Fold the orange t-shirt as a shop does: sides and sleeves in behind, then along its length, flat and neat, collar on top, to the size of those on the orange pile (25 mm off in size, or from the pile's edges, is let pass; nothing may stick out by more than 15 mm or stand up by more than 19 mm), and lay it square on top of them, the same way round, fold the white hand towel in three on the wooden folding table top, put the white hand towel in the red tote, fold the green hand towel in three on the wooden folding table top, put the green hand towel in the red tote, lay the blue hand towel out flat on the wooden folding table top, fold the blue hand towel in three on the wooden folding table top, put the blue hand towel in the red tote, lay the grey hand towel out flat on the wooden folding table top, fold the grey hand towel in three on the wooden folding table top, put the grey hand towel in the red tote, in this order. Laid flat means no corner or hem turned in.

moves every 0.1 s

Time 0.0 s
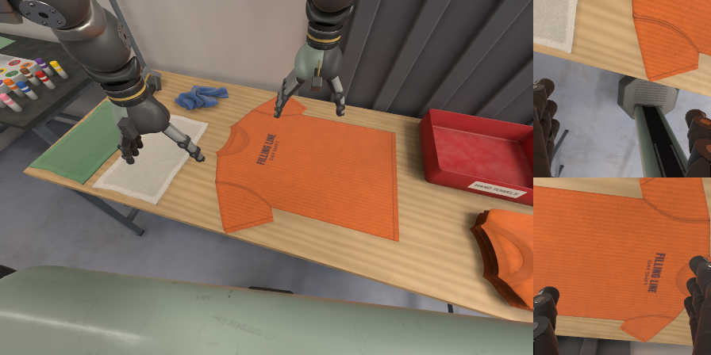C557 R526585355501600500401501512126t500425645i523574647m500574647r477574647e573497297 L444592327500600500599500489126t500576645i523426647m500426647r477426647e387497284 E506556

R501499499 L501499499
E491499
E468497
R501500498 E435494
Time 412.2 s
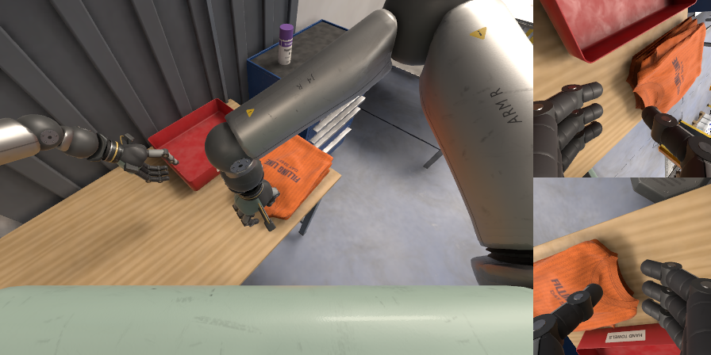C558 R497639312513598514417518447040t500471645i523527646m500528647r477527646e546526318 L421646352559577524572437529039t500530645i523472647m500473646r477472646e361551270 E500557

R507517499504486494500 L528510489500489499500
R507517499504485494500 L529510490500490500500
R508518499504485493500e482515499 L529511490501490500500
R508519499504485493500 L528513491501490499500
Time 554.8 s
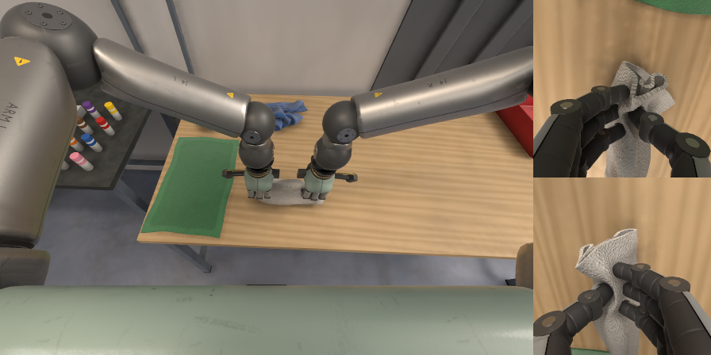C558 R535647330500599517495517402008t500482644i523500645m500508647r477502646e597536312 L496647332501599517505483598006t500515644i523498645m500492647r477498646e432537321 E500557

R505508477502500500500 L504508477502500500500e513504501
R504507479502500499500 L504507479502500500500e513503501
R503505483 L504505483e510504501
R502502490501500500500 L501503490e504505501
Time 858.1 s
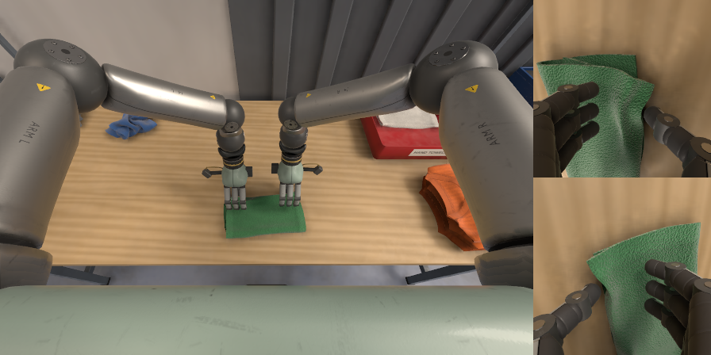C558 R519662335500596471499471404049t500467646i523533647m500533647r477532647e568548321 L476662333500596471500529596049t500534645i523467647m500467647r477467647e426547321 E500557

R500495504504500500500 L501494504504500500500r500495500
R500493504504500500500 L501493504505500500500
R500491505506500500500t500499500 L500492505506500500500t500501500
R500490505507500500500 L500490504506500500500
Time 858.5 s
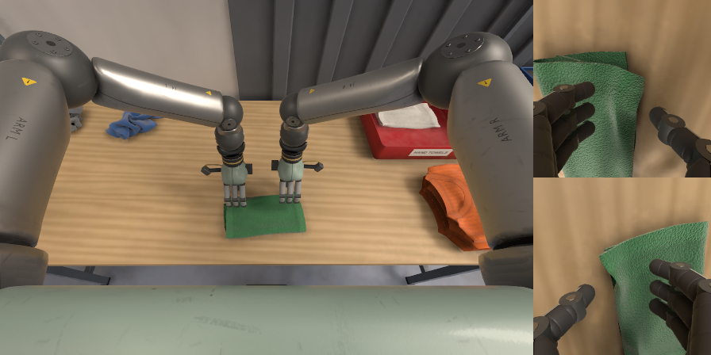C558 R519660337500598479499479402056t500463645i523536647m500536647r477535647e570545321 L476660335500598478500522598055t500537645i523465647m500464647r477465647e424544321 E500557

R500488504507500500500 L500488504507500500500
R500485503507500500500 L500485504507500500500
R500481502507500500500 L500482503507500500500
R501480501507500500500 L500479501507500500500
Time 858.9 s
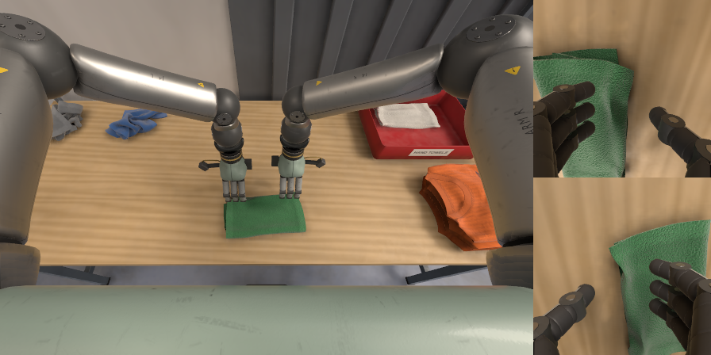C558 R519653339500599489499489401056t500463645i523536647m500536647r477535647e574540320 L476653337500599489500511599055t500537645i523465647m500464647r477465647e421539319 E500557

R501478499507500500500 L500478498507500500500
R500477496507500500500 L500477497507500500500
R500479494506500500500 L500479495506500500500
R500482494504500500500 L500483494505500500500
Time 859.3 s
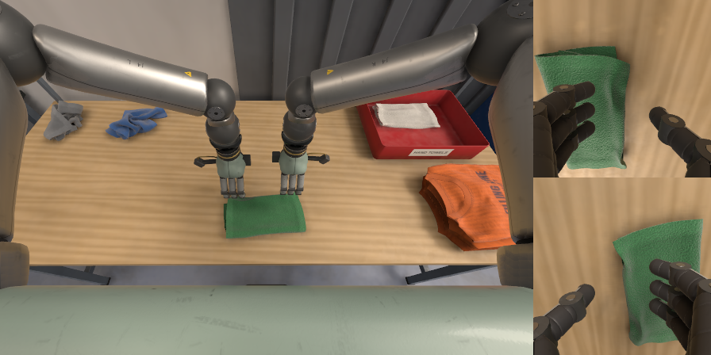C558 R519644338500600499500499400056t500463645i523536647m500536647r477535647e578533318 L476644336501600499501501600055t500537645i523465647m500464647r477465647e417533318 E500557

R500489496502500500500 L500490495
Re497497500
hold
hold
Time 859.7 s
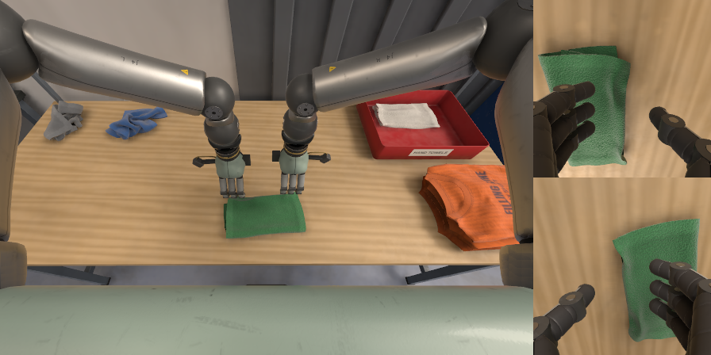C558 R519642338500600500499500400056t500463645i523536647m500536647r477535647e578531318 L476643336500600500500500600055t500537645i523465647m500464647r477465647e416531317 E500557

L500499499
hold
R500503500 L500503499
R501510503 L499510501
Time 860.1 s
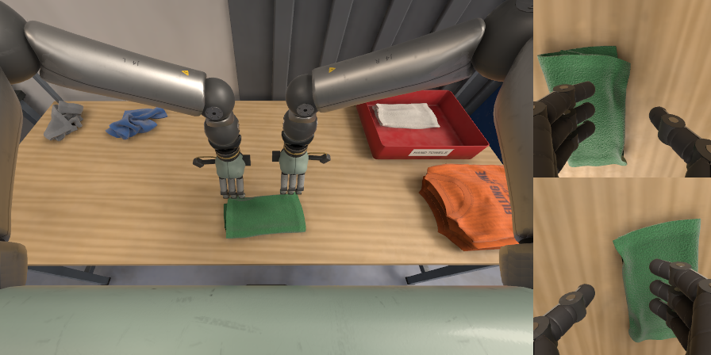C558 R519643338500600500499500400056t500463645i523536647m500536647r477535647e578531318 L476643336500600500500500600055t500537645i523465647m500464647r477465647e416531317 E500557

R502517505 L499517503
R502520507 L499522504
R502523507501500499500 L499524505
R502525508 L499525504500500501500
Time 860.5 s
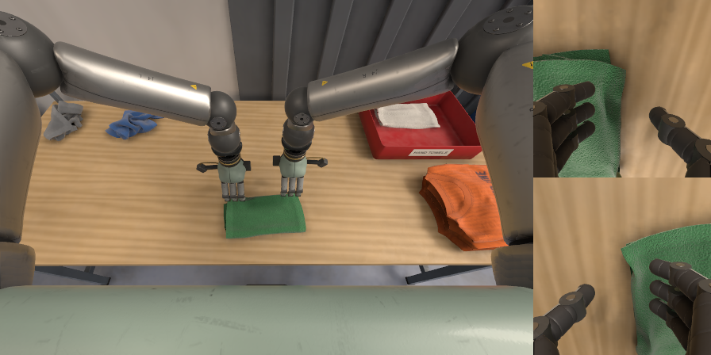C558 R519653342501600500500500400056t500463645i523536647m500536647r477535647e576537319 L476654338500600499500501600055t500537645i523465647m500464647r477465647e418538318 E500557

R501524508 L498524504
R501523509 L499523506501500500500
R501521509 L500519506
R501517507e492512502 L500516505e507511502
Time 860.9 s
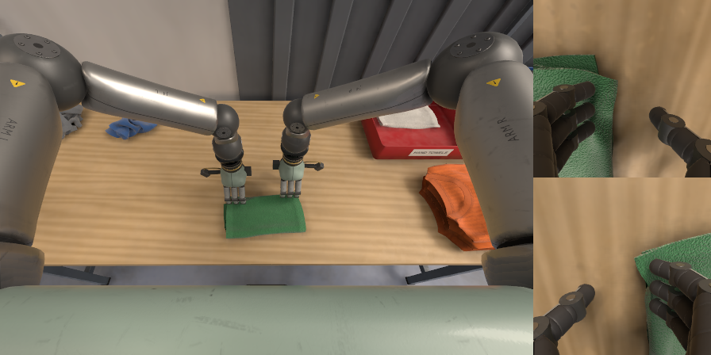C558 R520662345501600500500500400056t500463645i523536647m500536647r477535647e573545320 L475662341500600500500500600055t500537645i523465647m500464647r477465647e420545320 E500557

R501511505e494507501 L500511503e506507502
Re497503501 Le503502501
hold
hold
